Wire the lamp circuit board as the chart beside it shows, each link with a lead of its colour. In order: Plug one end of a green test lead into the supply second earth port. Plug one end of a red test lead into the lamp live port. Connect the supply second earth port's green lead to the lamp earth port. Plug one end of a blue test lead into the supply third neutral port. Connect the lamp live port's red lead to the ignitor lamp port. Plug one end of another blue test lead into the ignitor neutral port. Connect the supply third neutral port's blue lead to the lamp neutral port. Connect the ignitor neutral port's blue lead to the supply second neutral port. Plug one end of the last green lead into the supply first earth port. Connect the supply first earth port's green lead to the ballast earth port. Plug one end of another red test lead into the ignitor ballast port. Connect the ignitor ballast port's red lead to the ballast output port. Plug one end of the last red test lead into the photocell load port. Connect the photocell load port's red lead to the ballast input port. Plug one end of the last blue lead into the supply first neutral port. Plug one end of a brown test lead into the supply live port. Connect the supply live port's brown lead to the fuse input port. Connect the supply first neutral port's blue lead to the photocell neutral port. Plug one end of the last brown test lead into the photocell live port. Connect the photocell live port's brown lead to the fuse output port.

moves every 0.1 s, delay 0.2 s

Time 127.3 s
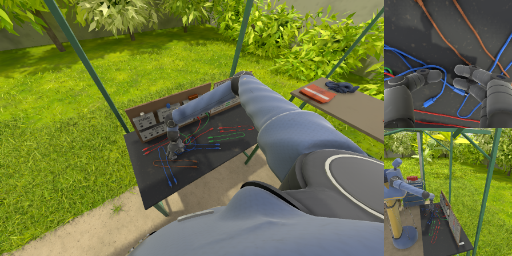C550 R473725373499600500427499432024t500476659i515523660m485522660e565584389 E477549

R495480510500502499500
R492480515500505499500e496487503
R488484525500510500500e494490502
R486491532500514500500e492496501
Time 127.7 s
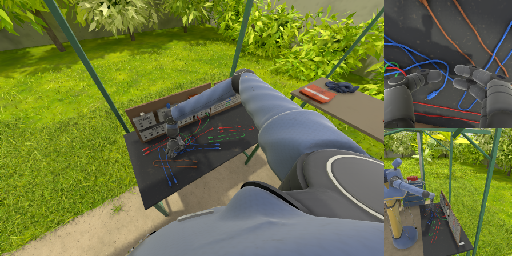C550 R471719378500600500425500434024t500476659i515523660m485522660e564580390 E477549

R485496535500516500500
R485497532501515500500
R488497527501513500500
R491497519500510500500
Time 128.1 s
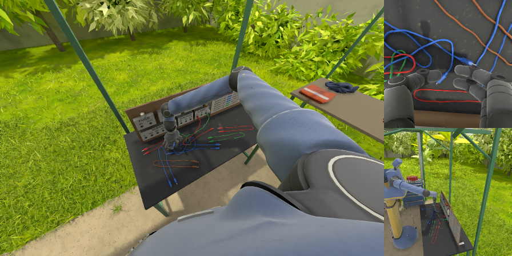C550 R466717392500600500413500451024t500476659i515523660m485522660e560580390 E477549

R494497511500506500500
R497498506501503500500
hold
R499499500
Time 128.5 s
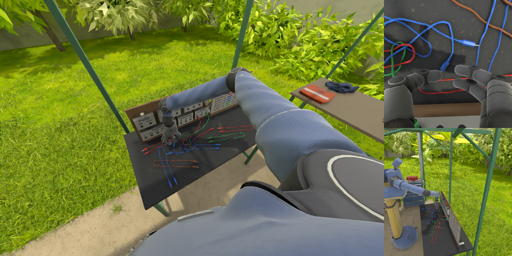C550 R463716398500600499408500460024t500476659i515523660m485522660e558580390 E477549

hold
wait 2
R501499499500504500500
R501499499500509500500
R502500499500516500500e503505499
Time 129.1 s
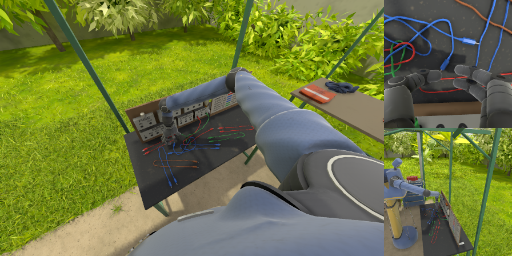C550 R463716398500600500408500461024t500476659i515523660m485522660e558581390 E477549

R502501499500521500500
R503501499500522500500
R503501499500521500500
R503500498500518500500
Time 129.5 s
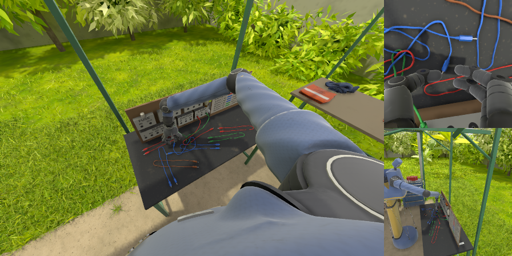C550 R464717398500600500401500484024t500476659i515523660m485522660e560583390 E477549

R502500499500514500500
R501499499500508500500
R500499499500505500500
hold
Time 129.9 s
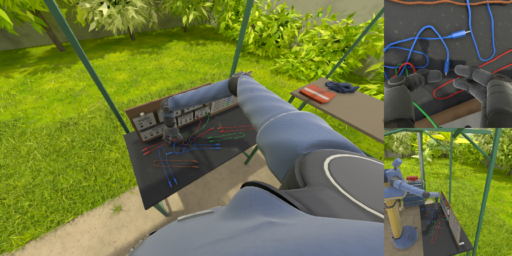C550 R465718398500600500400500508024t500476659i515523660m485522660e562586389 E477549

hold
hold
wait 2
R499505495e496502500
R499512491
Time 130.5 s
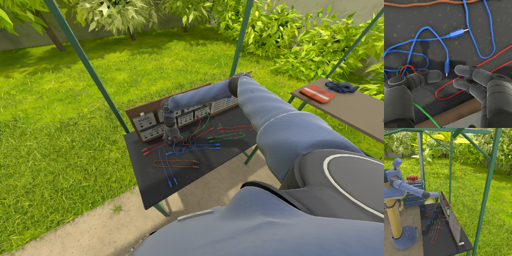C550 R465718398500600500401500511024t500476659i515523660m485522660e563586389 E477549

R499516489
R500517490
R500516493
R500512496501500500500
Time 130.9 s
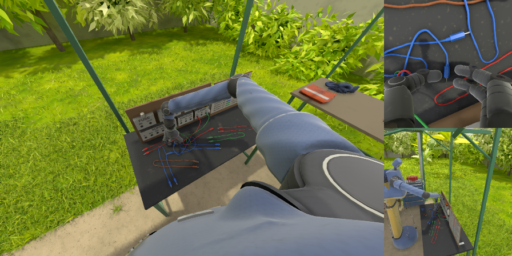C550 R465723395500600500401500511024t500476659i515523660m485522660e561589388 E477549

R499507498
hold
hold
R499500499
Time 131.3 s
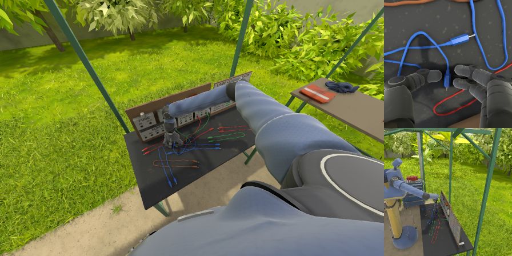C550 R465728394500600500401500511024t500476658i515523660m485522660e560592388 E477549

R499501499
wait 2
R500498499t500507500i500495500m500495500
R500497499
hold
R499497498t500503500i500495500m500495500
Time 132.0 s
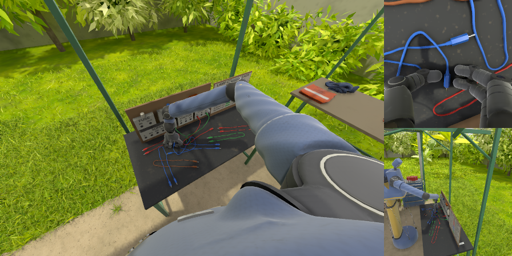C550 R465728395500600500401500511019t500479658i515521660m485520660e560592388 E477549

Rt500502500i500496500m500495500
Rt500502500i500496500
Rt500503500i500495500m500495500
Rt500504500m500495500
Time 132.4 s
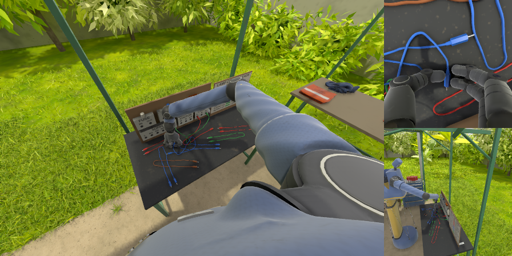C550 R465727394500600500401500511009t500484658i515515660m485515660e561592388 E477549

Rt500499500i500495500m500500501
Ri500495500m500501500
R500498499
R500491499t500504498i500498499m500496498
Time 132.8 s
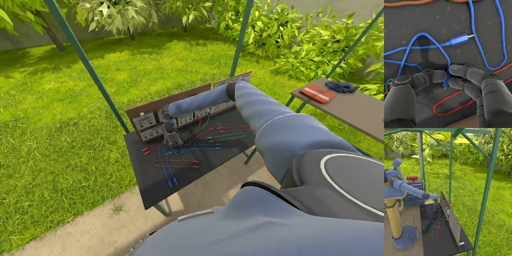C550 R465727394500600500401500511004t500485659i515511660m485512661e561592388 E477549

R500483499i500500499
R499471499i500500499e503483504
R500462498t500504498i500498498
R500452499500499499500t500505498m500496498
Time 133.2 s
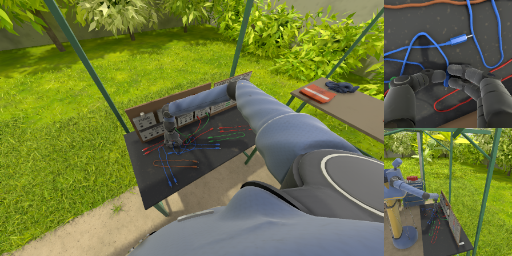C550 R465723394500600500401499511003t500485658i515509660m485512660e562588388 E477549

R499449499500498499500m500495498
R495454499500492499500t500506497i500497498e500474505
R492464497501485499500i500496498m500494498e494475505
R489481496502475500500t500507497e490484503
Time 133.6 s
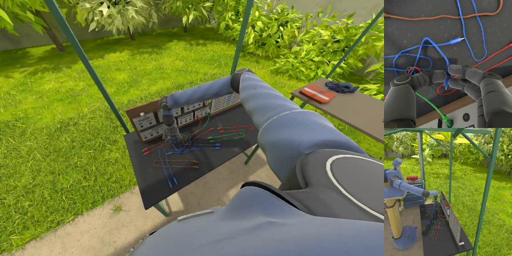C550 R465704394500600501400500508003t500485659i515509660m485512660e564577391 E477549

R485493497502467500500t500507496i500495497m500493497e486491502
R483503500502467500500t500508496e484496501
R482508505502471500500e483499501
R483510513501482500500t500509495i500494497m500492496e485503500
